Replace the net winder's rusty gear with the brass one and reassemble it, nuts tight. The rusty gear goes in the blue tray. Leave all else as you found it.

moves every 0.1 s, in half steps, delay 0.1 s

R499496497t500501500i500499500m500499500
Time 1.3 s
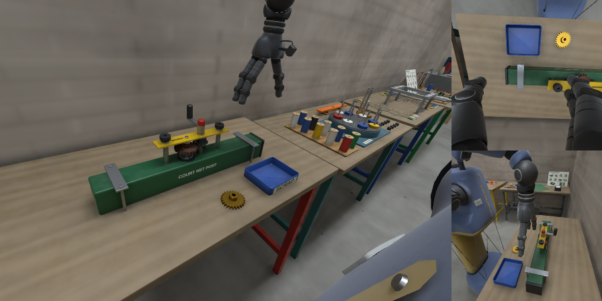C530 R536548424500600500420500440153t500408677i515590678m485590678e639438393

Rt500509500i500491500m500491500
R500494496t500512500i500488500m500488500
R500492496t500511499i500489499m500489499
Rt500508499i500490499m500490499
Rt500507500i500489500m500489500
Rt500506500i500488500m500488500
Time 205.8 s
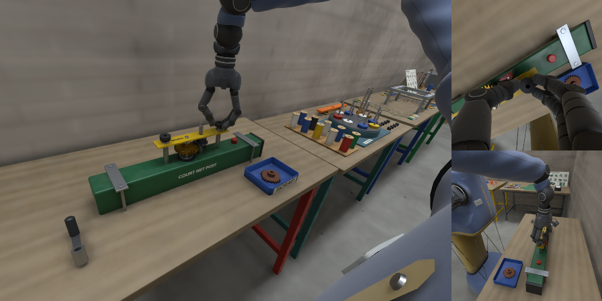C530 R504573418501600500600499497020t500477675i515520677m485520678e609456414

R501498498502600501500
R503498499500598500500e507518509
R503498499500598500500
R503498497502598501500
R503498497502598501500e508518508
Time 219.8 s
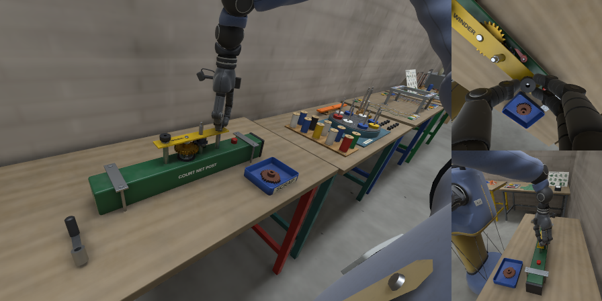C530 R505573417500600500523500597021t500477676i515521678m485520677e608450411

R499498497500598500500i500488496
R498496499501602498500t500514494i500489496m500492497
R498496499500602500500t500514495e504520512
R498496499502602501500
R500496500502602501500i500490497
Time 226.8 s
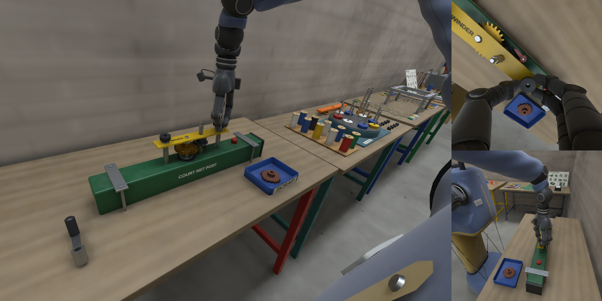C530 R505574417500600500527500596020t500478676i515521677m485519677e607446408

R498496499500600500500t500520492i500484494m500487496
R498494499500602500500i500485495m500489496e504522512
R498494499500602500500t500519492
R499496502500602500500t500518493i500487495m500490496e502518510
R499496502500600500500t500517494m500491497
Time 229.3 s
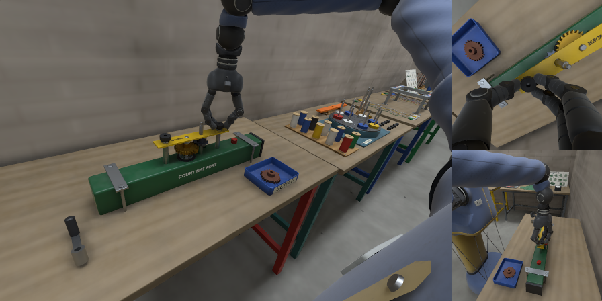C530 R506574418500600500400500507022t500478676i515523678m485521678e612467420

R500496496500596500500t500505498
R500496496500596500500i500493498e500510504
R499496497500596500500t500507497m500496498
R499496497500592500500t500506498i500494498e500512504
R499496497500566500500t500503499i500498499m500499499
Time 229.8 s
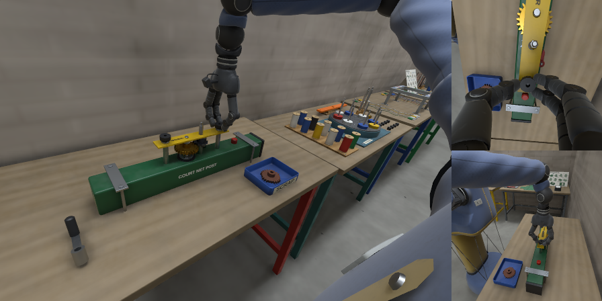C530 R505574418501600500440500580022t500477676i515522678m485520677e612468420

R499496497500532500500t500499500i500501500m500501501
R501494498500478500500t500499500i500503500m500503501
R501492498500430500500t500497500i500504500m500504501
R501494498500404500500t500496500i500505500m500505500
R501496498500400500500t500495500m500506500e502490496
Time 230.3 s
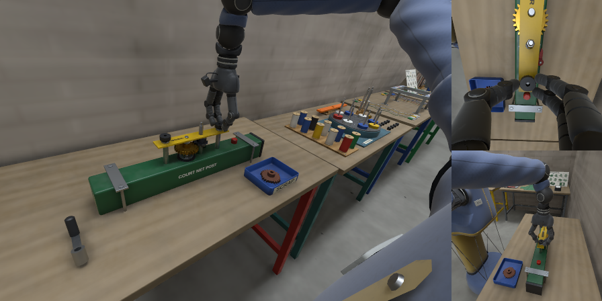C530 R506573418500600500432501574028t500474677i515525678m485523678e612469420

R500496500500400500500t500497500
R498496499502400501500
R498498499502400501500e500492496
R500498500501402498500
R499496497501402498500e496488494
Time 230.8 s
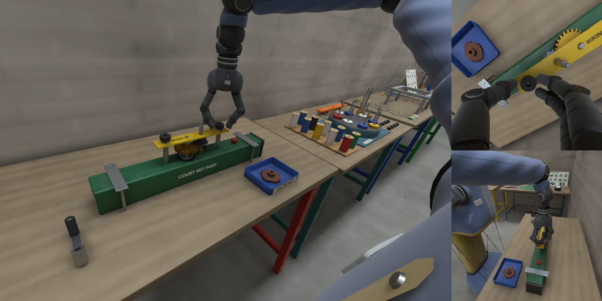C530 R506573418500600500400500492036t500470677i515528678m485528678e612466419

R497496497500402500500
R499496497500402500500e500490496
R498498499500400500500
R496498498500400500500e496488494
R497498497500402500500
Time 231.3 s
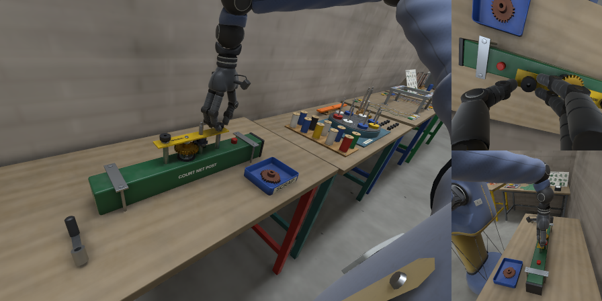C530 R505573419500600500445500417036t500470677i515528678m485528678e611462417

R499496497502402501500
R499496497502400501500e498490495
R500496496501400498500
R498496495501400498500e494484493
R498498495500402500500
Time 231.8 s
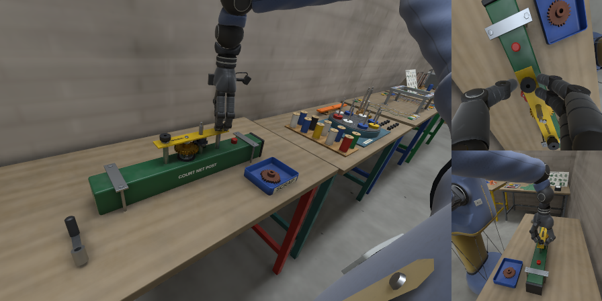C530 R505573418501600500532500405036t500470677i515528678m485528678e610458416

R497496497500402500500e499488493
R499498497500402500500
R500496496500402500500e497486492
R500498496500400500500
R498496495500400500500e497486492
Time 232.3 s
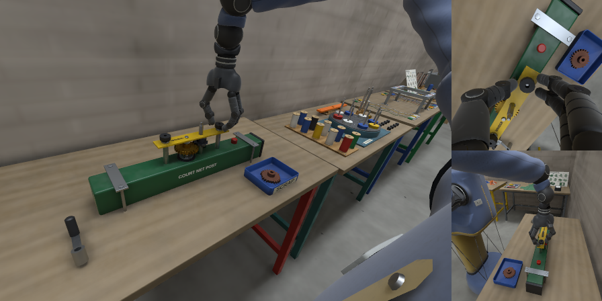C530 R505573418501600500594499466036t500470677i515528678m485528678e609454413

R500498496500400500500
R500496494500402500500e499486491
R502496494500402500500
R502496496500402500500e498484490
R502498496500400500500
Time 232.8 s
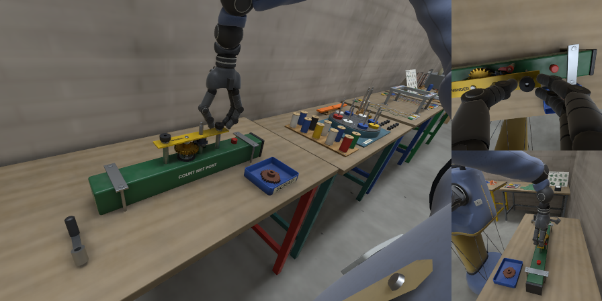C530 R505573418501600500585499553036t500470677i515528678m485528678e608450411

R502498496500400500500
R502498496500402500500t500505500i500495500m500495500e498486490
R499498497500402500500
R501500498502406501500t500505500i500495500
R501500498500436500500t500500499i500495500m500495500
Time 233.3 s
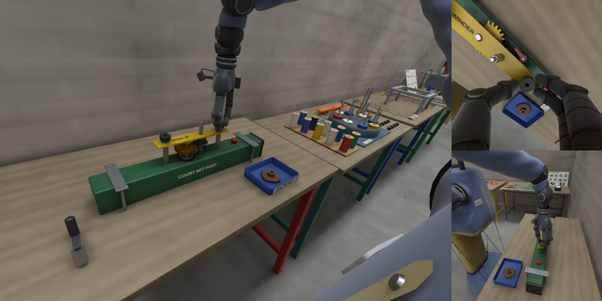C530 R505573418501600500511500599028t500474677i515525678m485524678e606445407

R501498498500474500500t500501500i500499500m500499500
Rt500509497i500494498m500495498
Rt500521492i500486494m500487495
R502498496500506500500t500530486i500478491m500480491
R501496498500538500500t500531485i500477490m500479491e507520514
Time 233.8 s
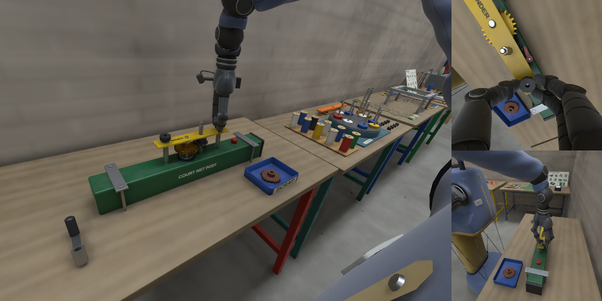C530 R505574417500600500492500600021t500477676i515521677m485520677e606444407

R498496499500574500500t500531485i500476490m500478491
R498496499500596500500
R500496500502602501500
R500496500502602501500m500480491e504520512
R500496500500604500500
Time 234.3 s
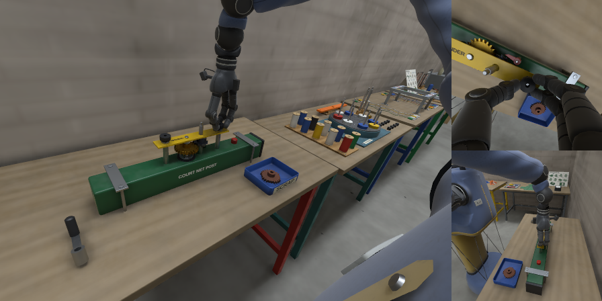C530 R505574417500600500559500581019t500478676i515520677m485518676e608450411

R500496500500604500500
R500496500500602500500e504520510
R500496500500602500500
R502496501500602500500e502518510
R502496501500602500500
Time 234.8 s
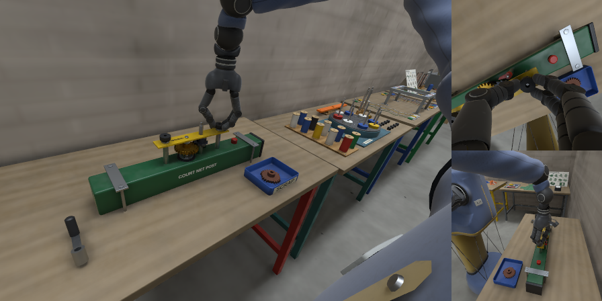C530 R504574418500600500600500502019t500478676i515520677m485518676e609454413

R503496499501602498500
R503496499500602500500e502518510
R503496499500602500500
R503494499502602501500
R503496499501602498500e505516509
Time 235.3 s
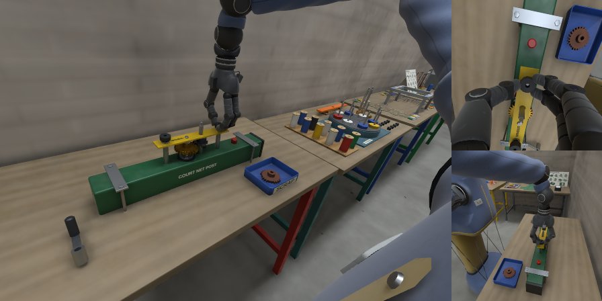C530 R504574418500600500563500422019t500478676i515520677m485519676e610458415

R503496497500602500500
R503494497500602500500e503516508
R503496497500602500500
R503496497500602500500e503516508
R503494497500602500500
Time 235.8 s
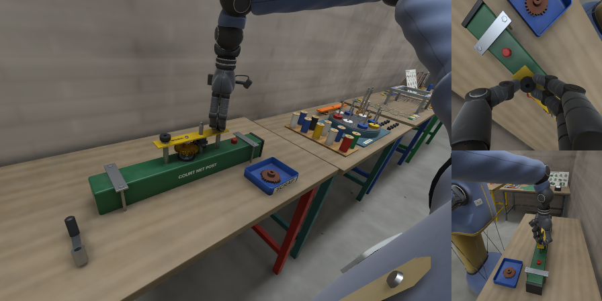C530 R505574418500600500477500403019t500478675i515520677m485519676e611462417

R503494497500602500500e501518507
R503496497500604500500
R502494494500604500500e504514506
R502494494500602500500
R500496496500602500500e501514507
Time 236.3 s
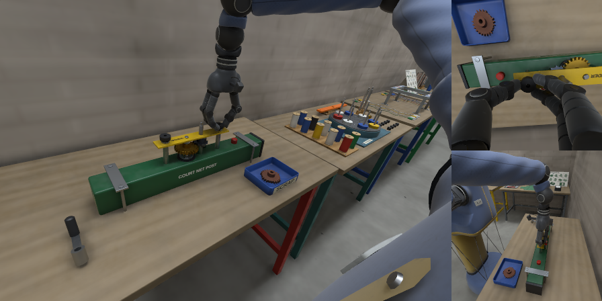C530 R505574418500600500409500458019t500479675i515520677m485519676e612466419

R500496496500602500500
R500496496500600500500e499504502
R499496497500596500500e499498497
R500496500500600500500i500478491m500477491
R500496504500598500500i500482492m500474490e504514506
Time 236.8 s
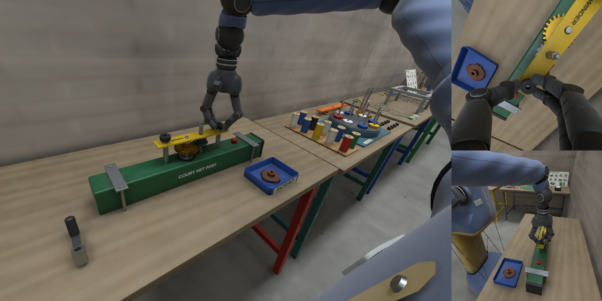C530 R505574417500600500410501543018t500479675i515516676m485523677e611467419

R503496508500568500500i500483491m500474490
hold
Rt500528486i500487493m500474490
R508496508503504499500
hold
